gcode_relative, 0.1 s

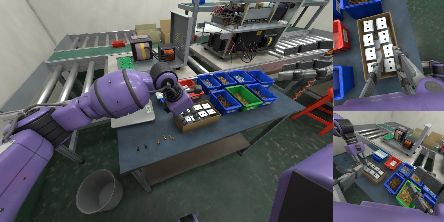R 426 -473 306, 76 45 -47, 51 -86 -1, 128. L 506 -230 76, -1 -46 -89, -100 -1 1, 35. Camera 227 -26 471, 64 -23 -74, -33 -94 0

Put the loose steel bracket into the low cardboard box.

T1 G91 G1 X0.0 Y0.0 Z0.0 A0.0 B0.0 C0.0 S128.0
T2 G91 G1 X0.5 Y-0.1 Z13.4 A0.0 B0.0 C0.0 S35.8
